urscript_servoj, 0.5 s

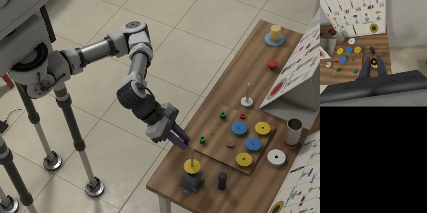R joints -73 85 71 130 123 92 -65, 741 104 229, 67 18 -72, 26 -97 0, 18. Torso joints 614. Camera 1260 -591 1528, -40 46 -79, 80 60 -5
servoj([-1.2654, 1.4861, 1.2379, 2.2617, 2.1426, 1.5971, -1.1407])
rq_move(214)
set_torso([0.614])

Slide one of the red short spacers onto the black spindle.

servoj([-1.2521, 1.4849, 1.2484, 2.2104, 2.1548, 1.5709, -1.1105])
rq_move(227)
